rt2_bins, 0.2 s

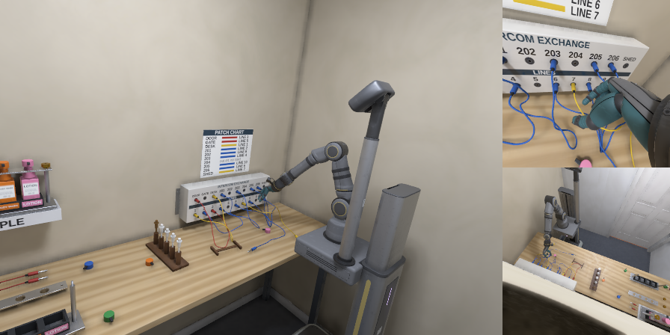R 529 86 179, 23 48 -85, 84 -54 -8, 16, tips 12 20 105, 13 59 105, 6 37 62. Base. Camera -524 1197 777, 69 -67 -26, -67 -74 11

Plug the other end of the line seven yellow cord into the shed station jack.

0 118 128 139 116 123 167 206 128 128 128 128 128 128 128 128 128 128 128 128
